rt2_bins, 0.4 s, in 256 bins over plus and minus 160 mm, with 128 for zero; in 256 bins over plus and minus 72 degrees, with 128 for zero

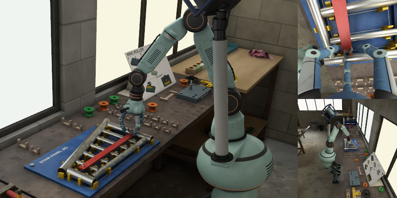R 328 182 893, -1 9 -100, 77 -63 -6, 53, tips 0 -34 146, 30 17 146, -30 17 146. Base. Camera -490 1555 1707, 44 -81 -38, -86 -50 7

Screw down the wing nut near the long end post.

0 143 128 133 118 127 128 161 128 128 128 128 128 128 128 128 128 128 128 128
